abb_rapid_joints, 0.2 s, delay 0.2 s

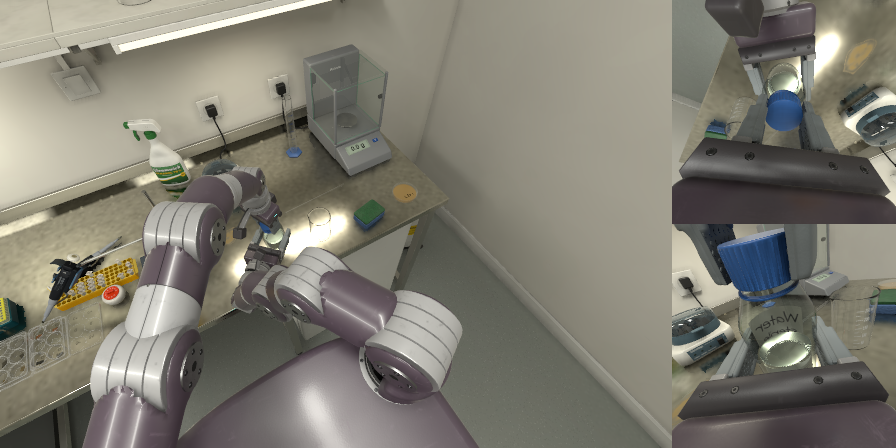R joints -27 95 40 17 74 -81 156, 579 -162 89, 71 -70 -1, -70 -71 -4, 70. L joints -34 76 -9 62 -1 39 -29, 553 -142 170, 17 -11 -98, 89 45 10, 42. Torso joints 943. Camera 7 -38 908, 50 -29 -82, -51 -86 0
T_ROB_R: MoveAbsJ [-27.2,94.8,40.3,17.5,73.7,-81.5,155.9], vmax, fine, tool0;
T_ROB_R: g_MoveTo 69.6;
T_ROB_L: MoveAbsJ [-34.1,75.8,-8.6,61.7,-0.6,39.3,-28.9], vmax, fine, tool0;
T_ROB_L: g_MoveTo 41.9;
Set_torso [942.7];

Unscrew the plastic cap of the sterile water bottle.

T_ROB_R: MoveAbsJ [-27.3,94.8,40.2,17.6,73.9,-81.7,155.5], vmax, fine, tool0;
T_ROB_R: g_MoveTo 60.3;
T_ROB_L: MoveAbsJ [-34.3,75.1,-7.3,61.2,-1.4,39.4,19.5], vmax, fine, tool0;
T_ROB_L: g_MoveTo 32.2;
